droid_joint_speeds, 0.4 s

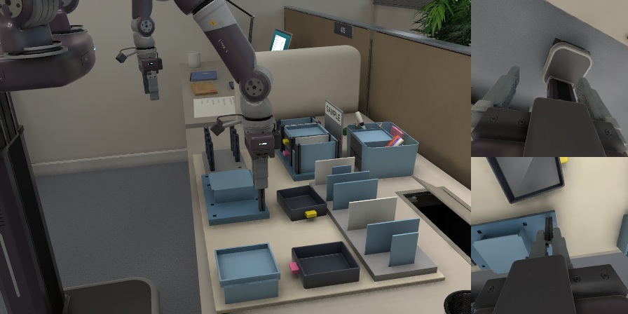R joints 21 73 10 66 0 31 -18, 514 -363 103, 0 -1 -100, -5 -100 1, 13. L joints 19 28 41 117 -1 -6 -9, 290 268 176, -1 0 -100, 17 -99 0, 94. Torso joints 836. Base. Camera 313 -1225 534, 16 91 -39, 98 -19 -5

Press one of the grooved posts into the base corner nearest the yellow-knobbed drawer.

[0.00, 0.04, -0.01, -0.03, 0.00, 0.02, 0.01, 0.70, 0.00, 0.00, 0.00, 0.00, 0.00, 0.00, 0.00, 0.00, 0.000, 0.000, 0.000, 0.000]
